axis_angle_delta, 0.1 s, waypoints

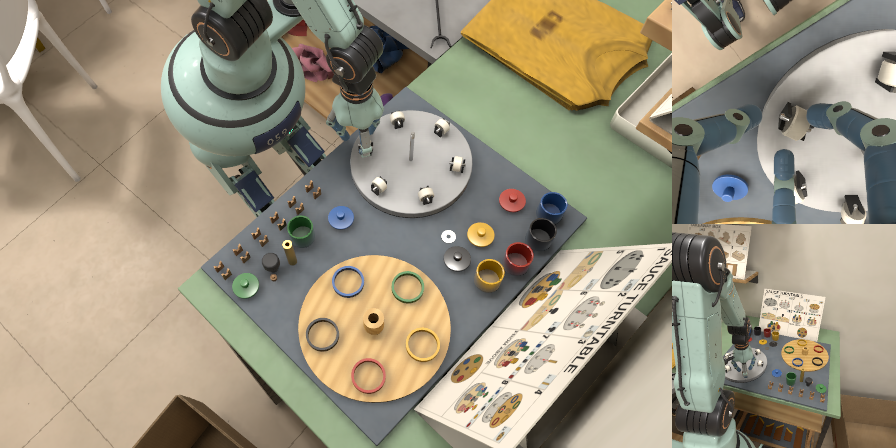R 257 42 77, 0 0 -100, 87 49 0, 41, tips 0 -28 147, 25 15 147, -24 14 147. Base. Camera 797 -463 1171, -36 27 -89, 71 70 -7

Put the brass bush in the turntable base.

position: 0.3 -1.2 2.4; rotation: -0.20 0.95 -0.25 0.1; gripper: 4.1; thumb: 0.0 0.0 0.0; index: 0.0 0.0 0.0; middle: 0.0 0.0 0.0
base: 0.0 0.0 0.0
